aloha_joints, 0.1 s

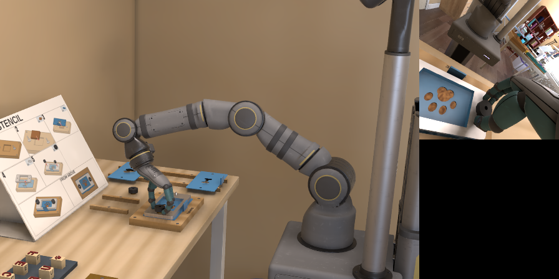R joints 5 52 19 56 5 106 -146, 487 66 894, 0 -1 -100, -92 39 0, 29, tips 13 18 104, 20 60 106, 6 60 105. Torso joints 478. Base. Camera -50 1587 1549, 25 -93 -28, -96 -27 4
[0.095, 0.908, 0.327, 0.974, 0.080, 1.842, -2.553, 0.36, 0.013, 0.018, 0.104, 0.020, 0.060, 0.106, 0.006, 0.060, 0.105, 0.478, 0.000, 0.000, 0.000]

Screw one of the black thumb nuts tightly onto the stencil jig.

[0.095, 0.908, 0.327, 0.974, 0.080, 1.842, -2.552, 0.26, 0.013, 0.022, 0.104, 0.020, 0.054, 0.106, 0.006, 0.055, 0.105, 0.478, 0.000, 0.000, 0.000]
